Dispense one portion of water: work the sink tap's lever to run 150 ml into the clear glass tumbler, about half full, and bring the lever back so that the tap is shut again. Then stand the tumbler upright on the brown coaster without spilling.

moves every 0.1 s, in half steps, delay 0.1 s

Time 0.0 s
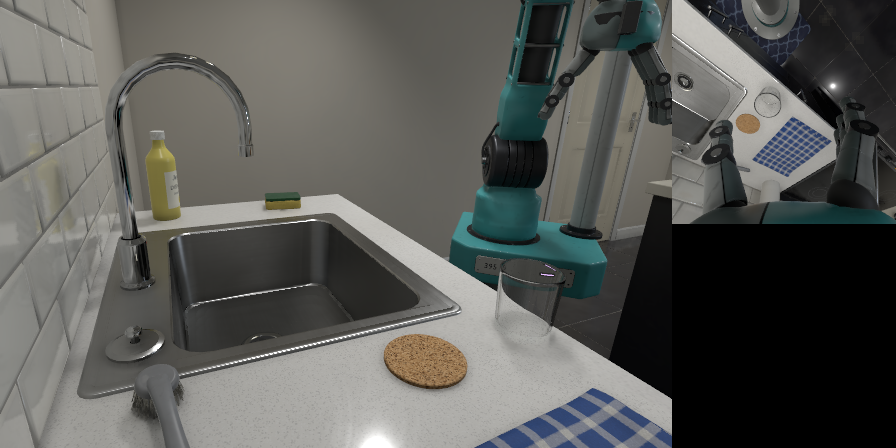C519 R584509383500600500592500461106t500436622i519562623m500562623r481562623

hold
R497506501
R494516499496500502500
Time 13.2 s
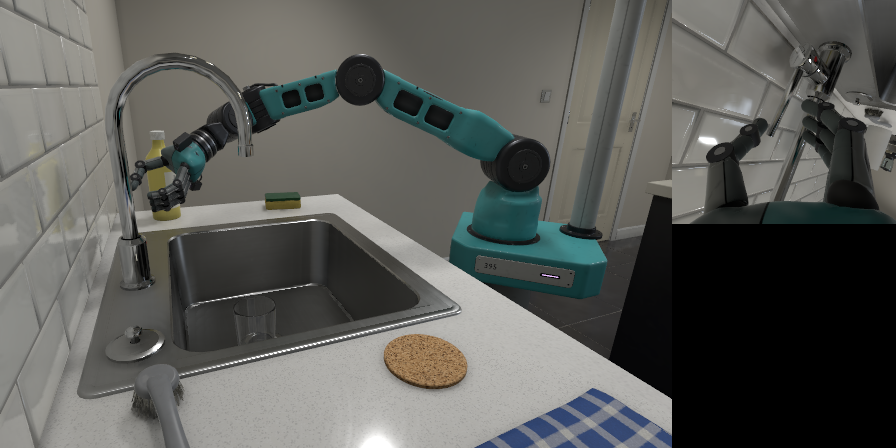C519 R417547421450547427585542468036t500475622i519525623m500526623r481526623

R480514479t500504500i500495500m500495500r500495500
R473518467m500495500r500495500
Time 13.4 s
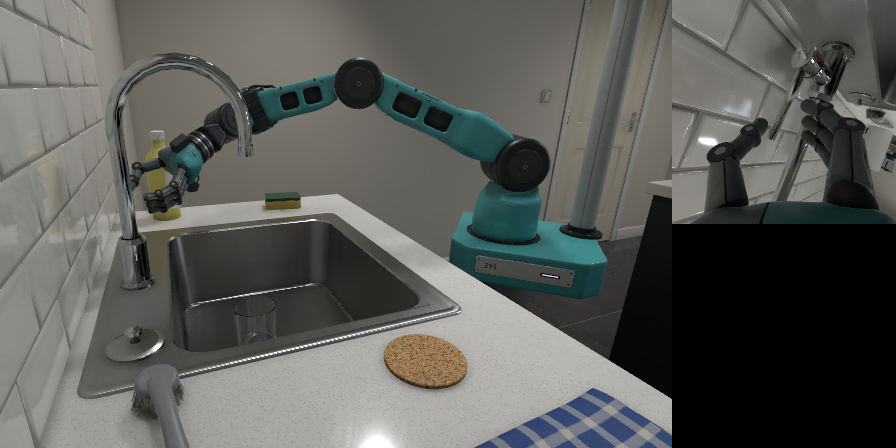C519 R415548420450547427585542468034t500476622i519523623m500524623r481524623

R476518462t500505500i500495500m500495500r500495500
R489512468t500504499i500499499m500498499r500498499
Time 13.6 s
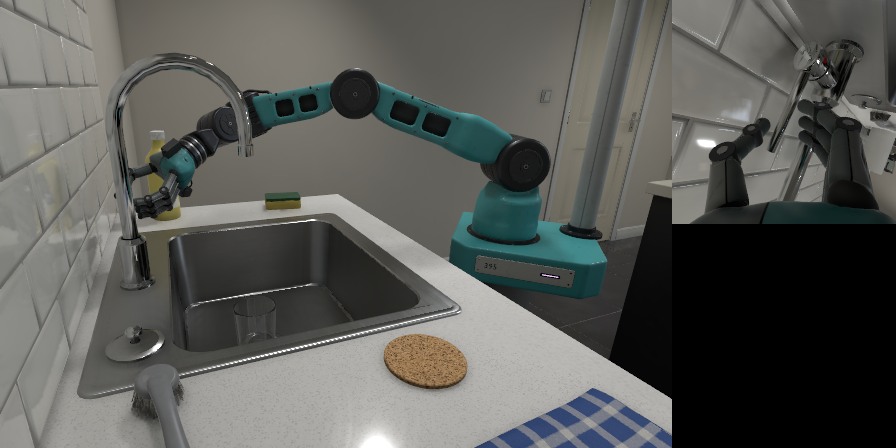C519 R412550416450547427585542468028t500478622i519520623m500521623r481521623

R505504480500500500500t500506498i500497499m500497499r500497499
R522500495t500507498i500496499m500496499r500496499
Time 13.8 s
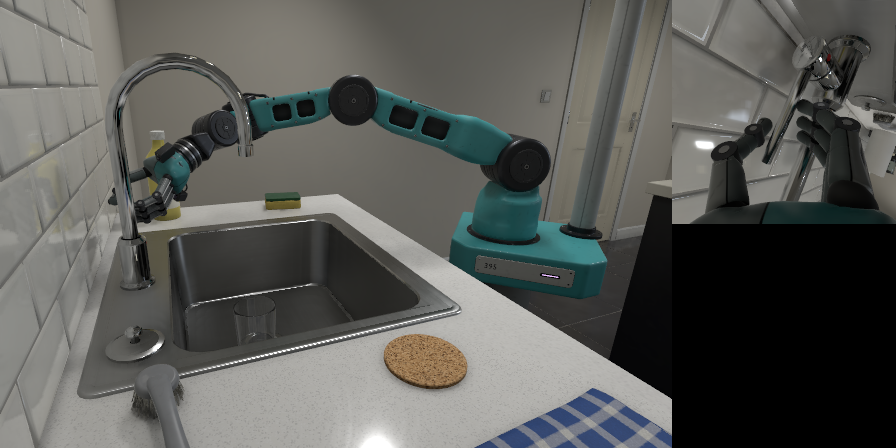C519 R412551413450547427585542468024t500480621i519520623m500519623r481519623

R536498510t500506498
R548502517t500506498i500497499r500497499
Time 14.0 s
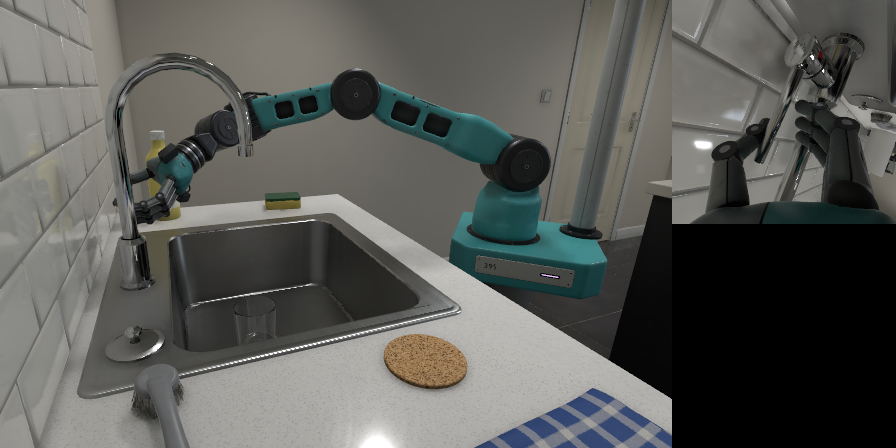C519 R414551413450547427585541468021t500482621i519518622m500517622r481517622

R554508519t500508498i500497500m500497500r500497500
R554514519t500499501i500501501m500501501r500501501
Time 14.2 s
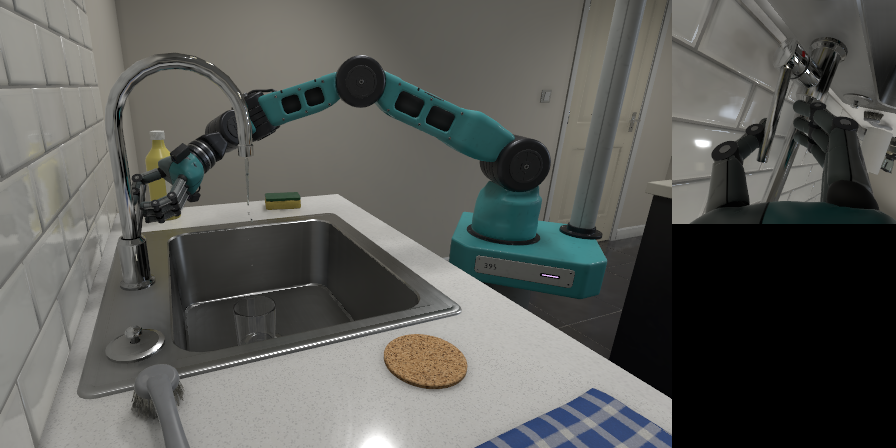C519 R420552416450547427585541468018t500483621i519516622m500516622r481516622

R548520517t500498501m500502501r500502501
R540522515t500498501
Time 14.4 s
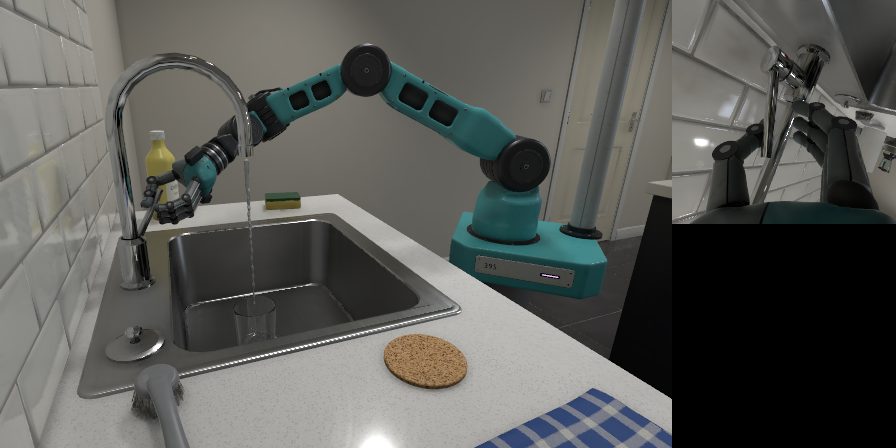C519 R424553417450547427585542468020t500481621i519516622m500516623r481516623

R527518517
R513508524
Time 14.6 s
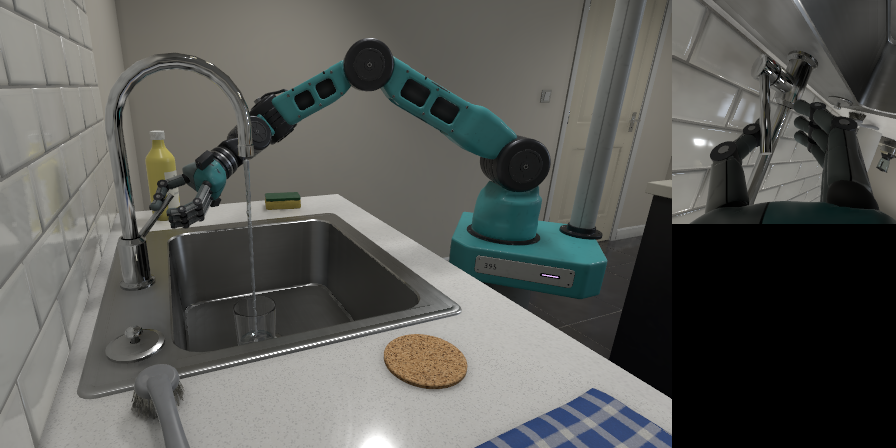C519 R428555418450547427585542468029t500474623i519517623m500517623r481517623

R505506534t500508499
R503506534t500511498
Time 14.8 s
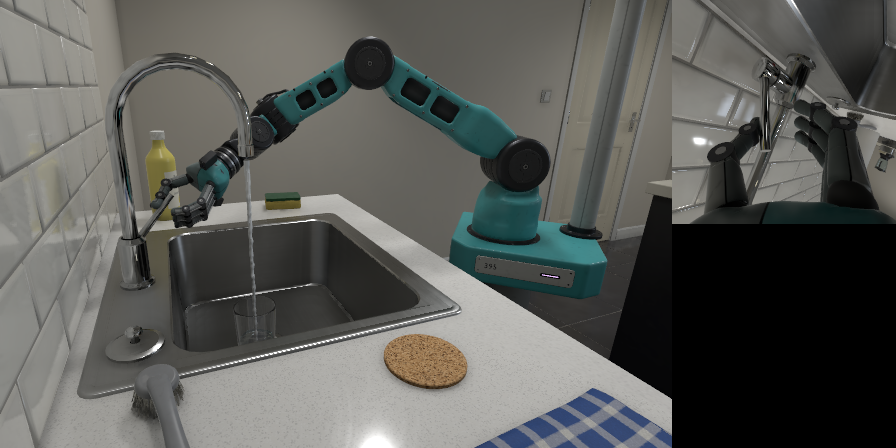C519 R428555420450547427585542469031t500471624i519517623m500517623r481517623

R503506525t500513497
R504506521t500511497
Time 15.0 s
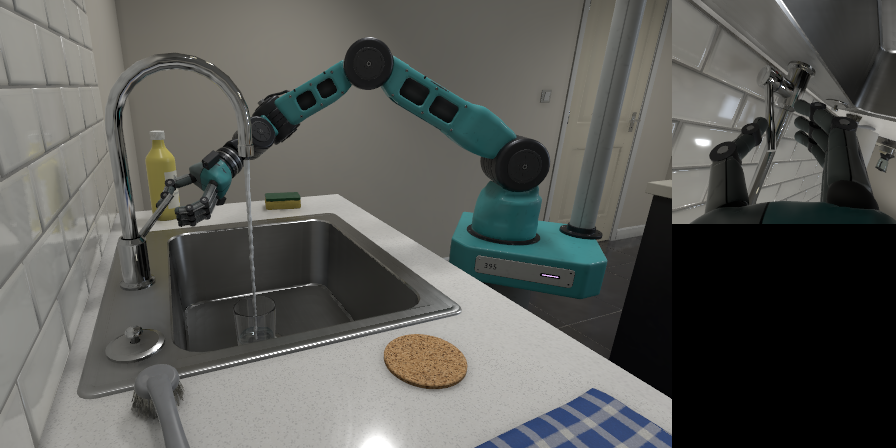C519 R428555424450547427585542468025t500477623i519517623m500517623r481517623

R504508516t500504499
R504508512t500499500
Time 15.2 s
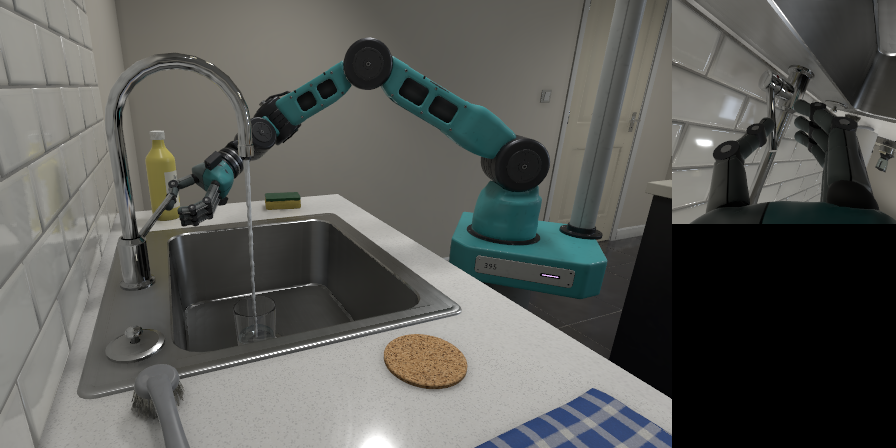C519 R429556426450547427585542468019t500484621i519517623m500517623r481517623

R506510506
R507512500
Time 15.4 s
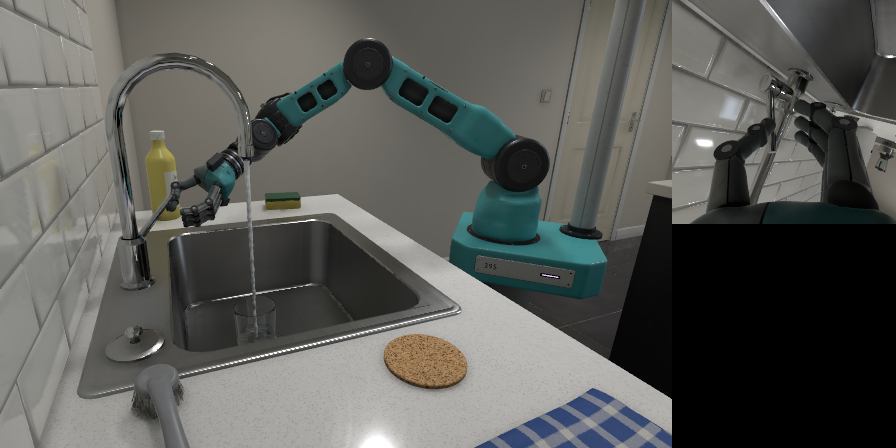C519 R429557427450547427585541468019t500483621i519517623m500517623r481517623

R509512494
R509512489
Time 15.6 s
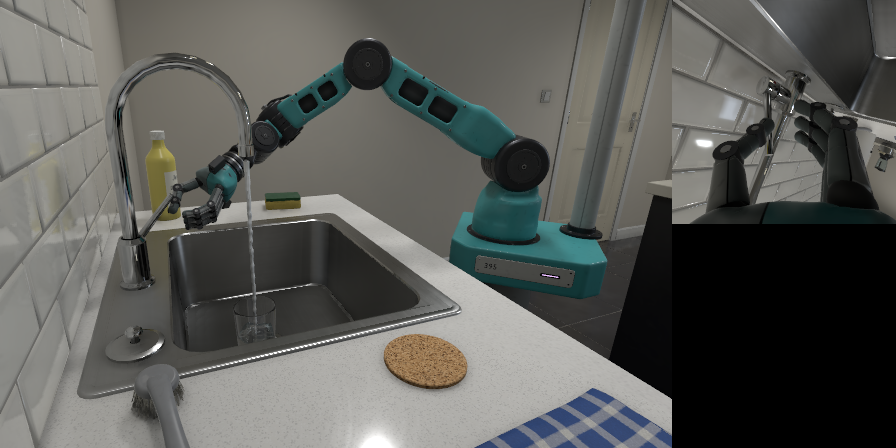C519 R430559426450547427585542468021t500482621i519517623m500517623r481517623

R508512484
R508512479
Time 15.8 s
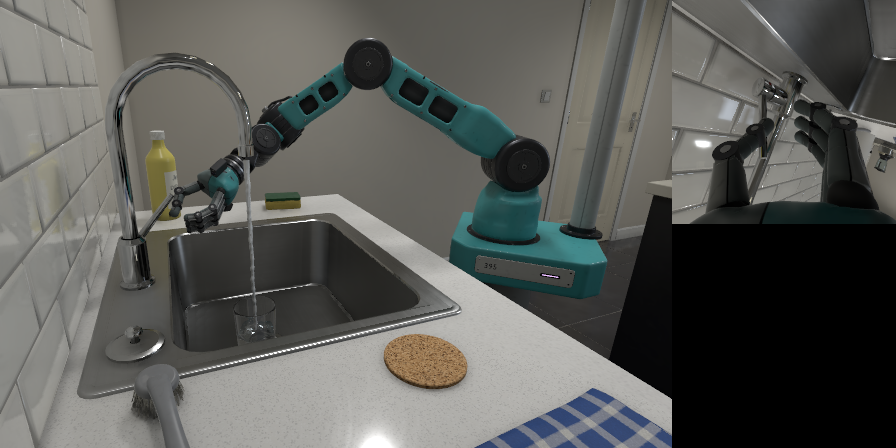C519 R431560425450547427585541468021t500482621i519517623m500517623r481517623

R505506477
R499498478
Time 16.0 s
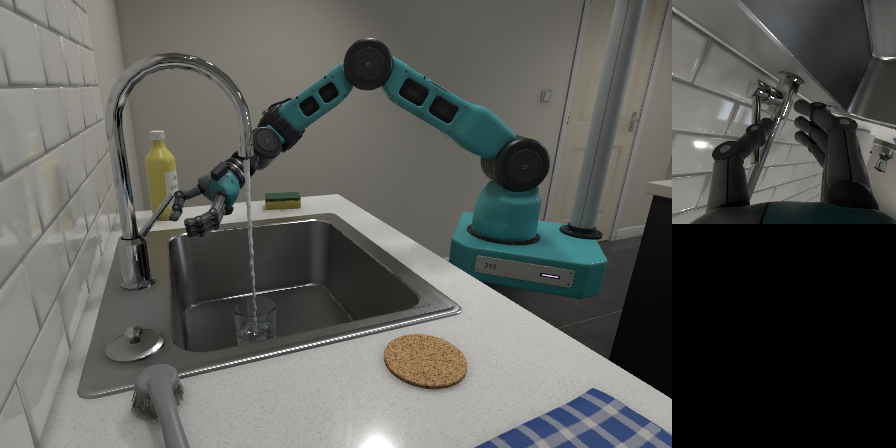C519 R432561423450547427585541468021t500482621i519517623m500517623r481517623

R488486481
R477474484
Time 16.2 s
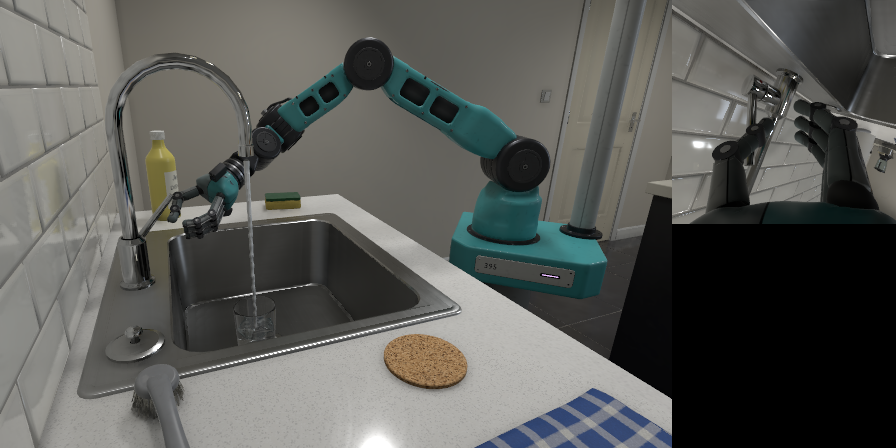C519 R431560420450547427585541468021t500482621i519517623m500517623r481517623

R467468485
R459466482t500498501
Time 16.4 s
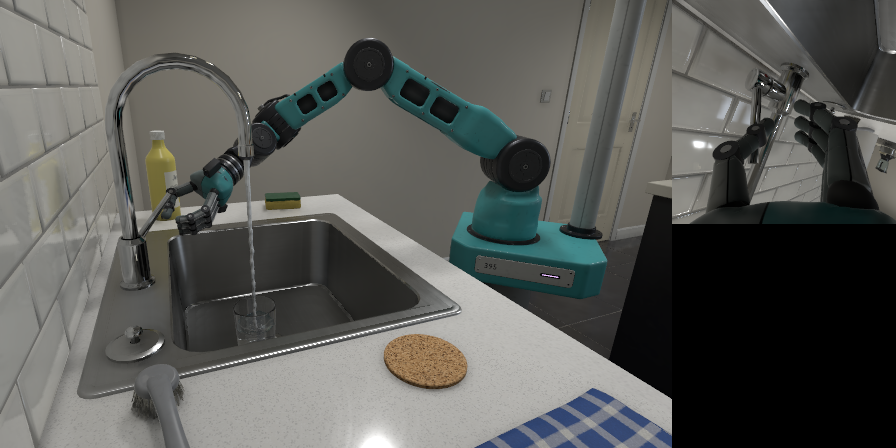C519 R428557419450547427585541468019t500483621i519517623m500517623r481517623

R456470480t500497501
R456476480t500495501
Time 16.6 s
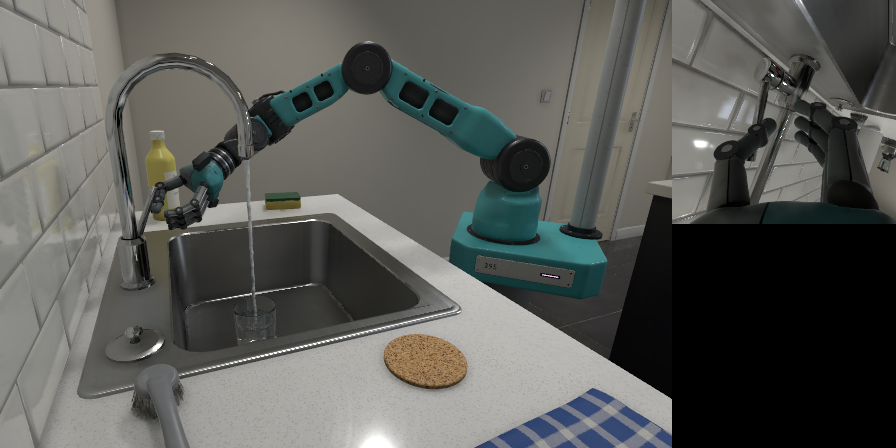C519 R424554418450547427585541468018t500485621i519517623m500517623r481517623

R463484484t500494502
R474490489t500492502
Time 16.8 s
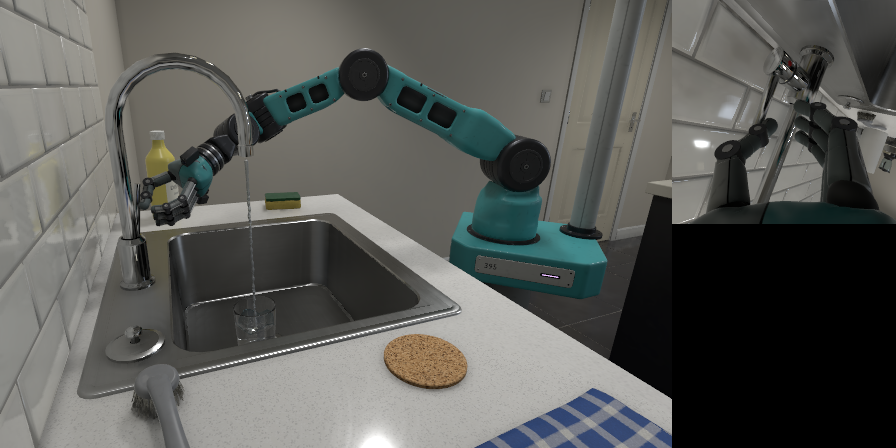C519 R420552416450547427585541468017t500486620i519517623m500517623r481517623

R483492497t500488502i500503500m500503500r500503500
R490492505t500486503
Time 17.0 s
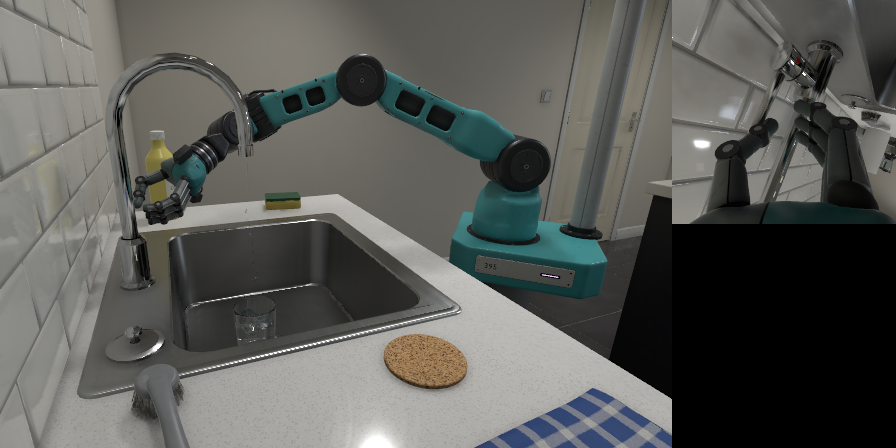C519 R419552415450547427586541468016t500487620i519517623m500517623r481517623

R490486517t500483503
R489478530t500478504i500504500m500504500r500504500
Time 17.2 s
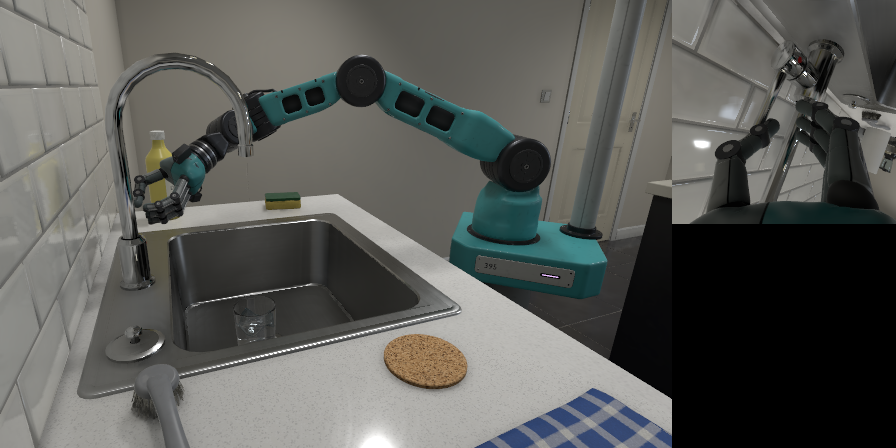C519 R418551415451547427586541469017t500488619i519519623m500520623r481519623

R488476535i500502500m500502500r500502500
R492482525t500472503i500505500m500504500r500505500
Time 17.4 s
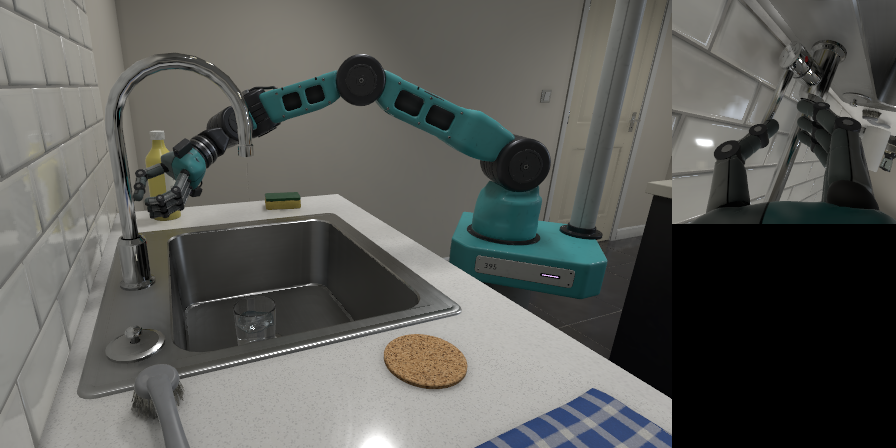C519 R418549419450547427585541468021t500486619i519521623m500521623r481521623

R494490513m500503500
Rt500497500m500503500
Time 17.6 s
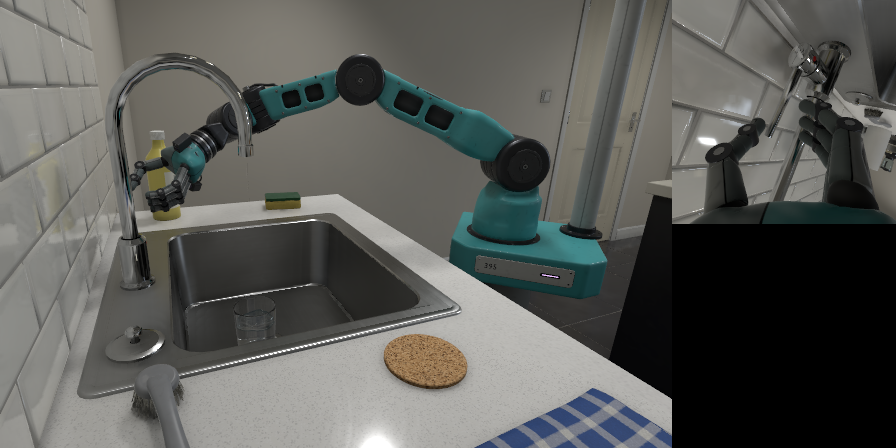C519 R417547421450547427585542468043t500466622i519524623m500523623r481524623

Rt500507499
hold
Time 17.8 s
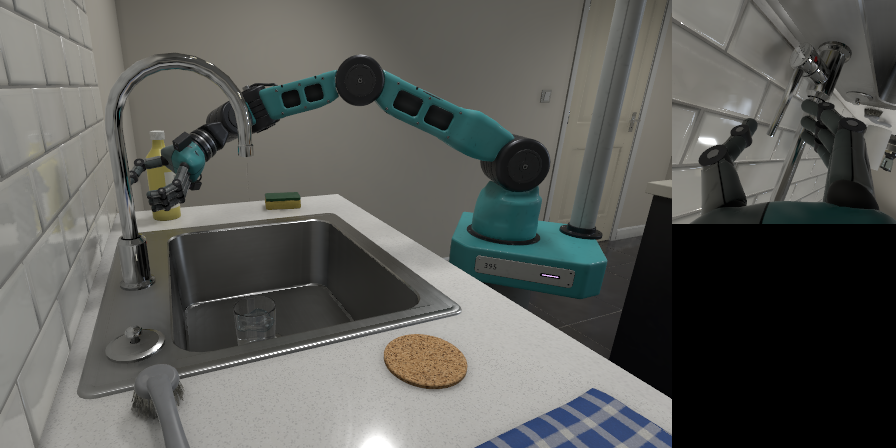C519 R417547421450547427585542468044t500466622i519525623m500525623r481525623

Rt500507499
Rt500504500
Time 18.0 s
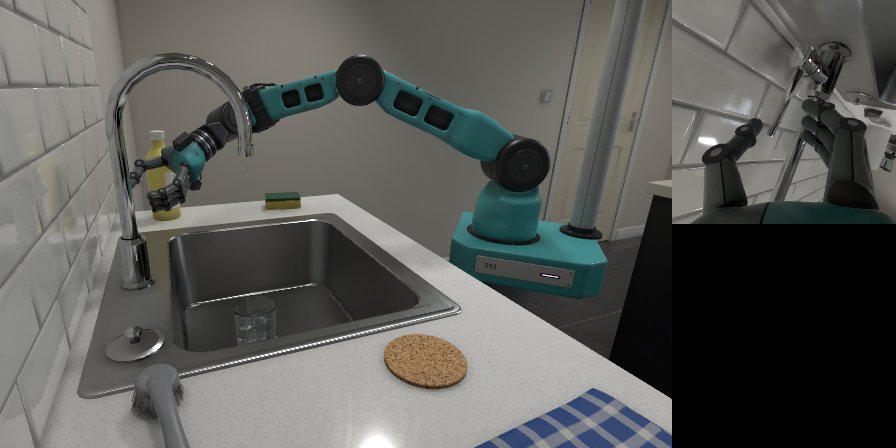C519 R417547421450547427585542468040t500470622i519525623m500525623r481525623

R504500505501502498500t500499500i500503500m500503500r500503500
R513500510500506496500
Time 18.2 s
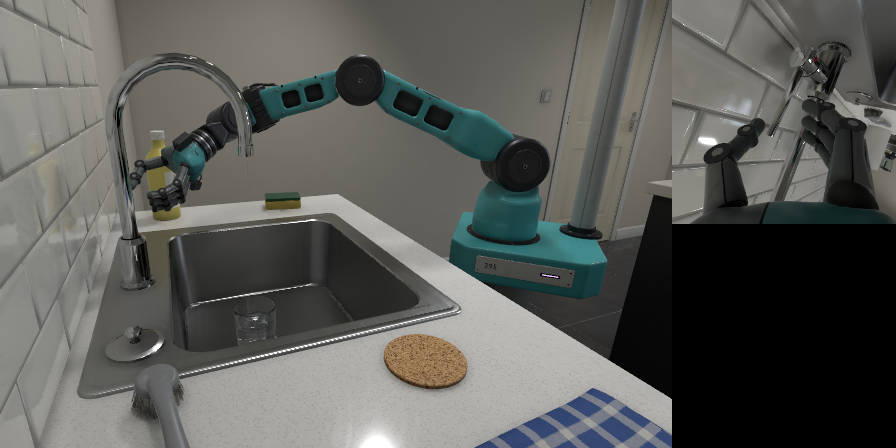C519 R417547421450547427585541468038t500472622i519525623m500525623r481525623

R524498522501510491500t500497500i500504500m500504500r500504500
R541500536504518486500t500496500i500504500m500504500r500504500
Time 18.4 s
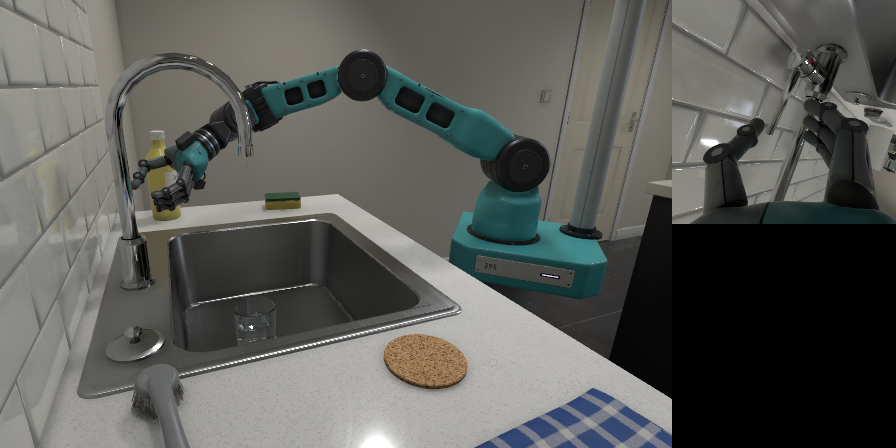C519 R419547423449548429585540466041t500471622i519527623m500527623r481527623

R554502546505522480500t500497500
R563506547507526476500t500495500i500505500m500505500r500505500
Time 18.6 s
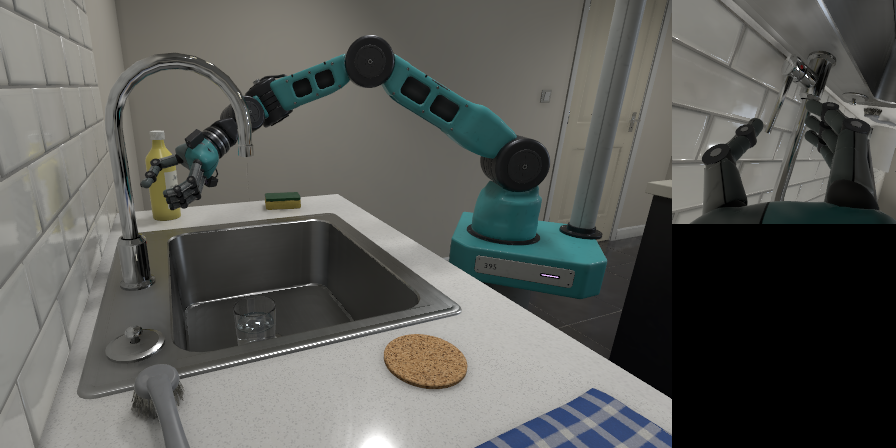C519 R425547428447554435585534459046t500469622i519530623m500530623r481530623

R563518543508528475500t500497500i500503500m500503500r500502500
R561526530507528476500t500494500i500505500m500505500r500505500
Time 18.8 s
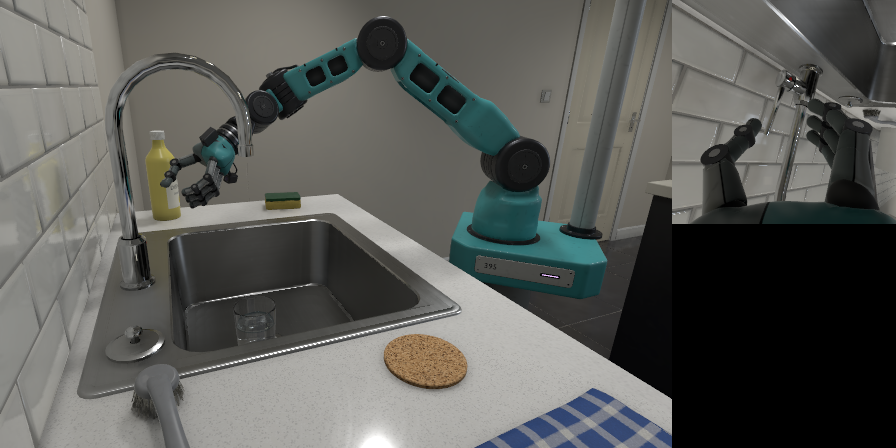C519 R430548432446558440583529453049t500468622i519532623m500531623r481532623

R559538522506528475500t500497500i500502500m500502500r500502500
R558546512506528475500t500495500i500505500m500505500r500505500
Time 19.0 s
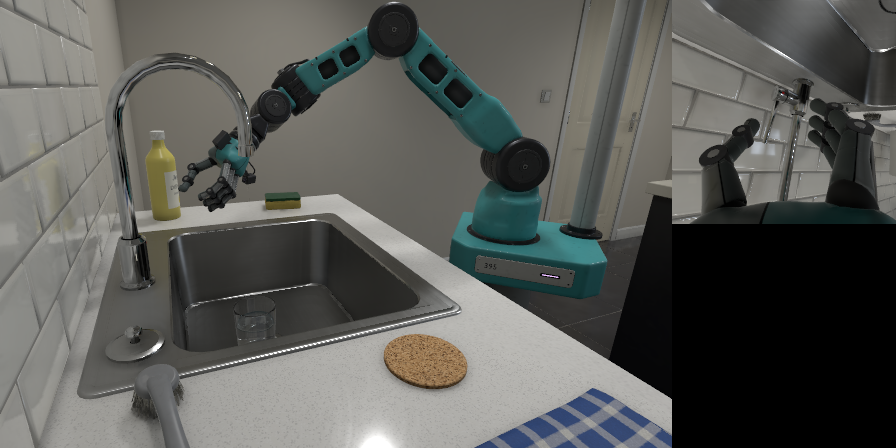C519 R438553436445566448579521443054t500465622i519534623m500534623r481534623

R558554505508526475500t500498500i500502500m500502500r500502500
R556560501508528475500t500495500i500505500m500505500r500505500
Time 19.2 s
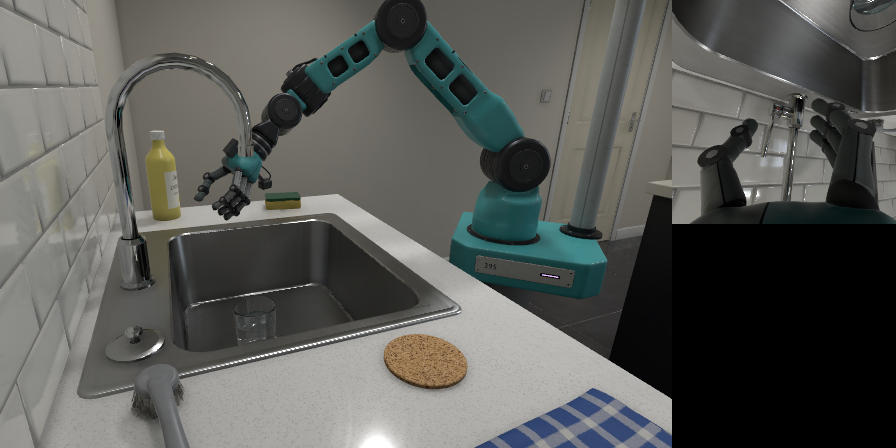C519 R442557437446570453576517437057t500464622i519535623m500535623r481535623

R555564498507528476500t500497500i500502500m500502500r500502500
R554564495506528475500t500494500i500505500m500505500r500505500
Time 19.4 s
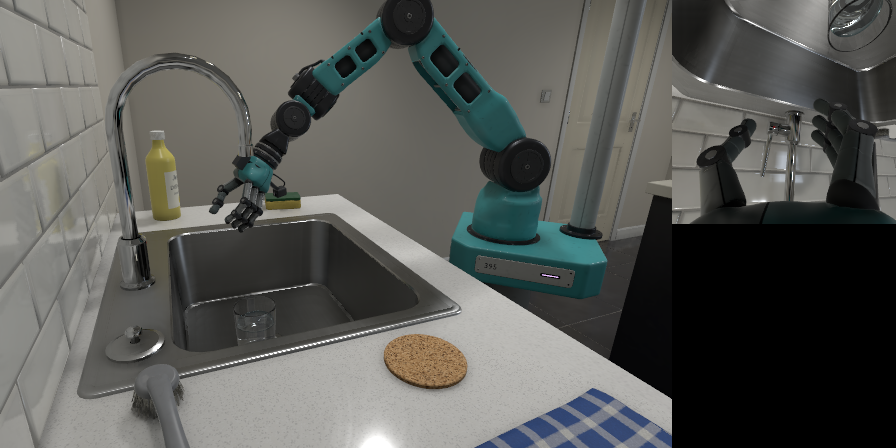C519 R448564437448576461571512430061t500462622i519537623m500537623r481537623

R555564491506528475500t500498500i500502500m500502500r500502500
R552566487507528476500t500495500i500505500m500505500r500505500
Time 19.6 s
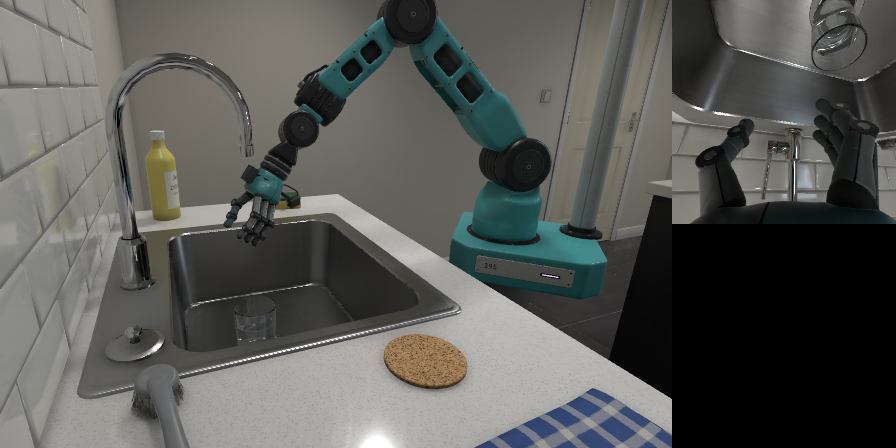C519 R454571437452581468564507424065t500459622i519539623m500539623r481539623

R551568477507528476500t500498500i500502500m500502500r500502500
R550570464507528476500t500495500i500505500m500505500r500505500
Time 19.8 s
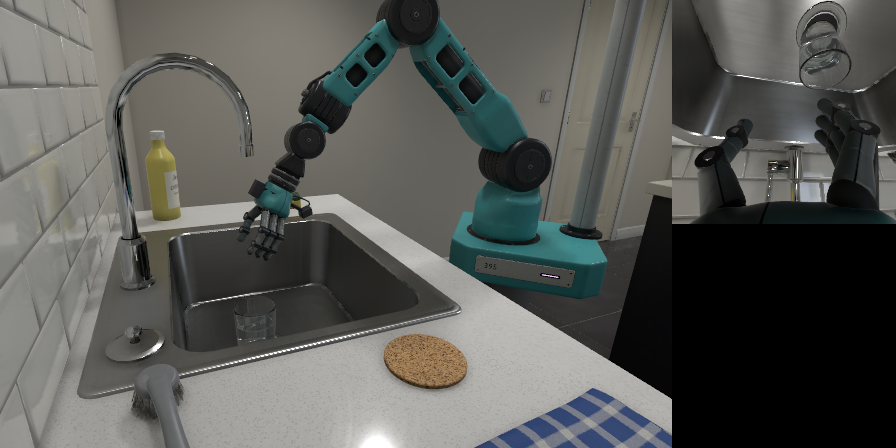C519 R461580434457587476554504416069t500457622i519542623m500542623r481541623

R542564453506526478500t500498500i500502500m500502500r500502500
R534556448505522480500t500495500i500505500m500505500r500505500
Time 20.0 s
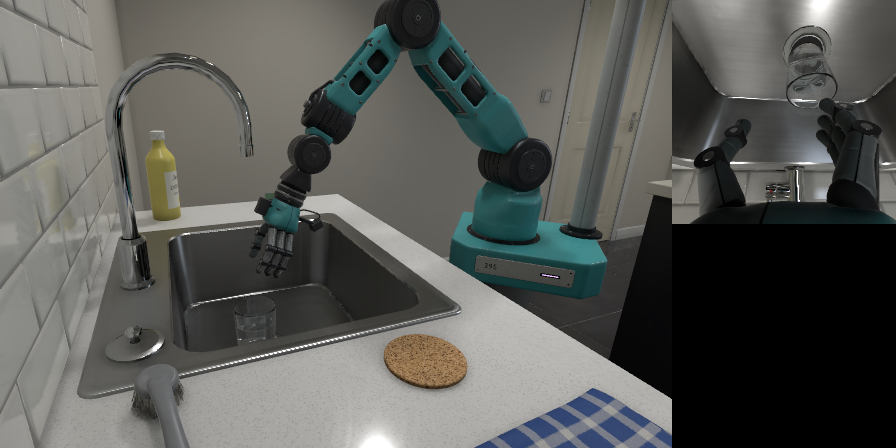C519 R466587430462591482546501411073t500456622i519544623m500543623r481543623

R522542455504516486500t500498500i500501500m500502500r500502500
R515528467503510490500t500495500i500504500m500504500r500504500
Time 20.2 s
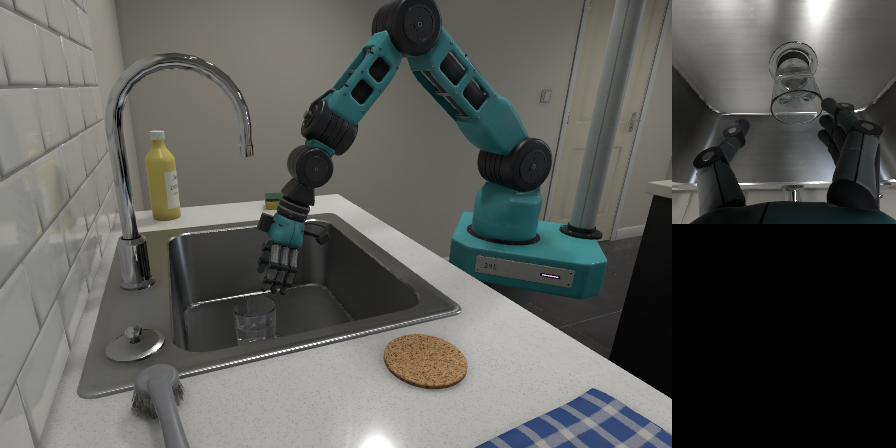C519 R469592425467593486540500408077t500454622i519545623m500545624r481545623

R509514482t500493500i500507500m500507500r500507500
Rt500490500i500510500m500510500r500510500
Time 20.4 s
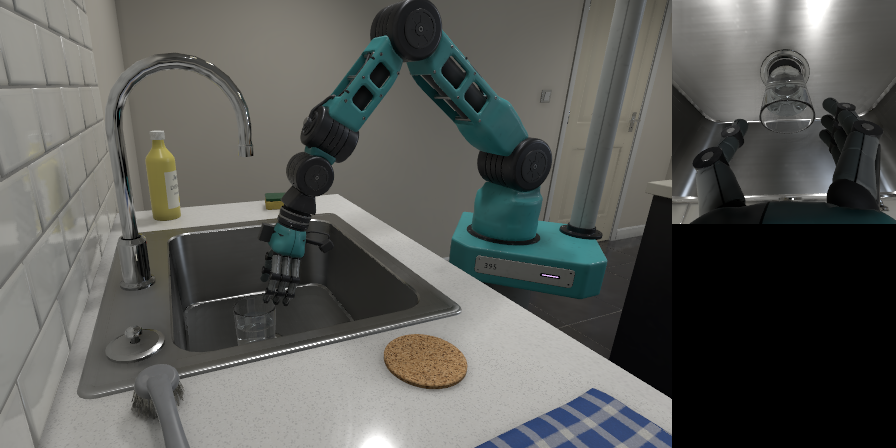C519 R470593423468594487539500408079t500453622i519546623m500547624r481547623

hold
R500500500
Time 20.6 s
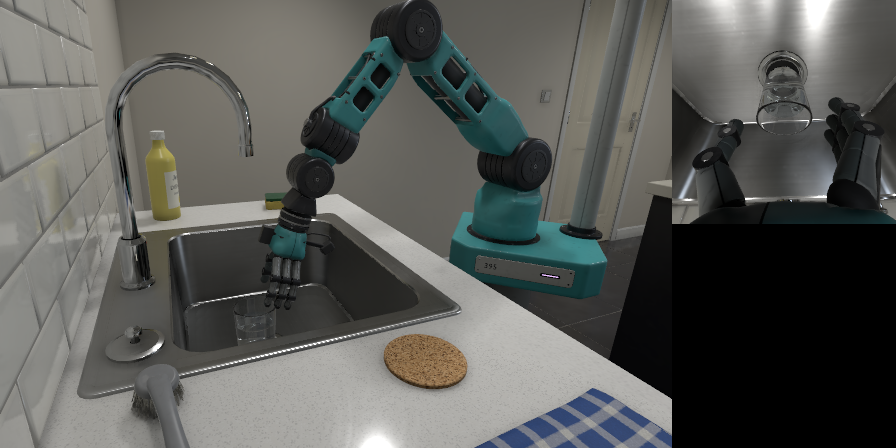C519 R470594422468594487539500408091t500447622i519553623m500553624r481553623

hold
hold
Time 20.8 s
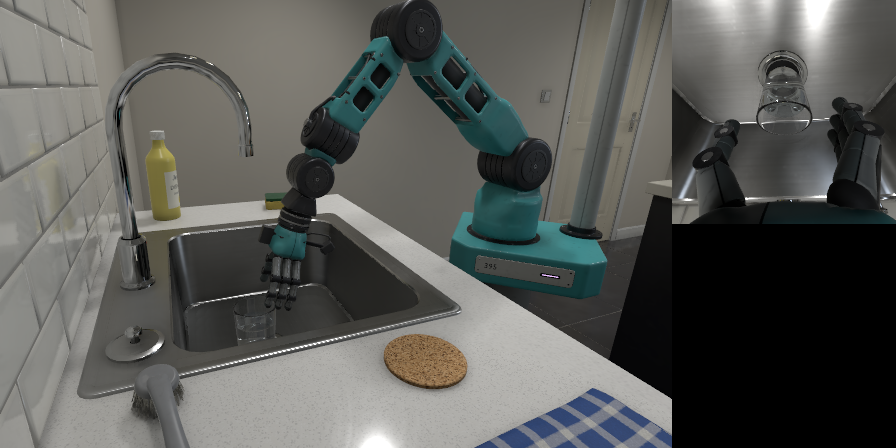C519 R470594422468594487539500408096t500444622i519555623m500555624r481555623

R496508500t500499500
R490516497m500499500r500499500
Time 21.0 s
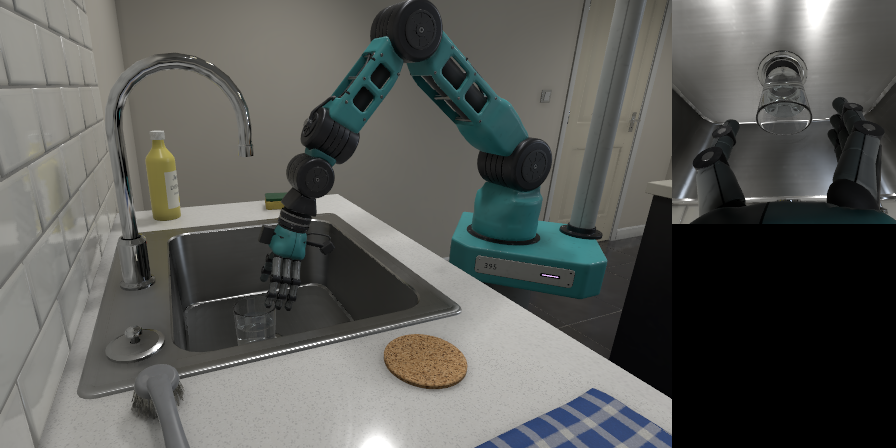C519 R470594422468594487539500408097t500444622i519555623m500555624r481555623

R483528494
R477538491t500501500i500499500
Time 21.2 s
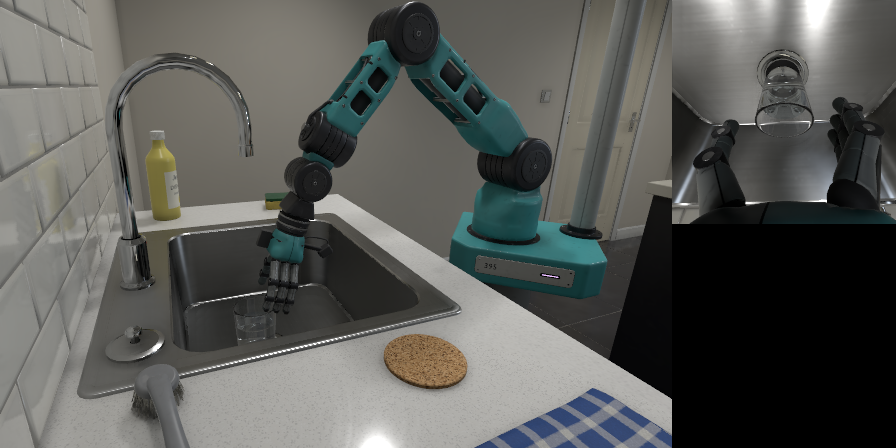C519 R469596422468594487539500408097t500443622i519555623m500555624r481555623

R473544491500502500500t500503501
R474542489t500507501i500497500m500498500r500498500
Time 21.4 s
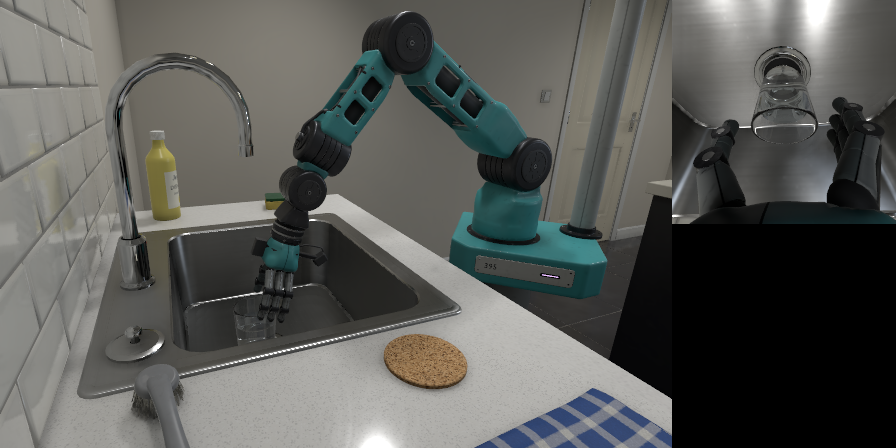C519 R466600421468594487539500408096t500444622i519555623m500554624r481554623

R479532492t500501500i500500499m500500499r500500499
R487520494i500501500
